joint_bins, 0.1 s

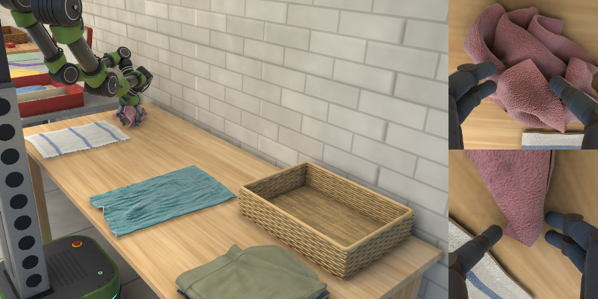R joints -34 29 58 36 -104 68, 481 129 26, 0 0 -100, 87 -50 0, 45, tips 0 -32 146, 12 31 147, -12 31 146. L joints 16 20 80 40 -107 84, 572 288 69, 0 0 -100, 0 -100 0, 57, tips 0 38 145, 12 -37 147, -12 -36 146. Torso joints 670. Base. Camera -417 -1708 777, 57 71 -41, 78 -62 2

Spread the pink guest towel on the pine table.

128 128 128 128 128 128 92 128 128 128 128 128 128 128 128 128 128 128 128 128 128 128 117 128 128 128 128 128 128 128 128 128 128 128 128 128
